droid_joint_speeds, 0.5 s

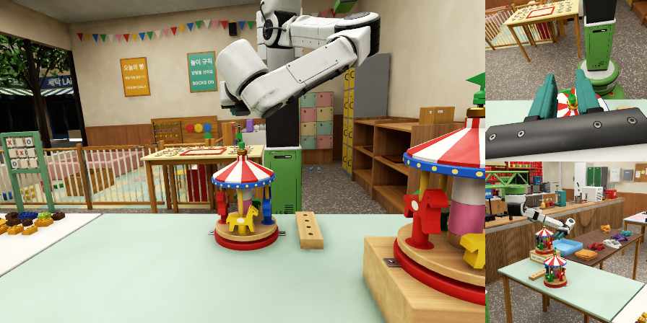R joints -34 74 110 82 -137 -107 -59, 633 -117 385, -93 -15 -32, -16 99 0, 28. Torso joints 609. Base. Camera 1335 -18 382, -97 -14 -20, -13 99 -5

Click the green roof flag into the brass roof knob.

[-0.38, -0.08, 0.20, 0.95, 0.17, 0.50, -0.43, 0.21, -0.001, 0.000, 0.000, 0.000]
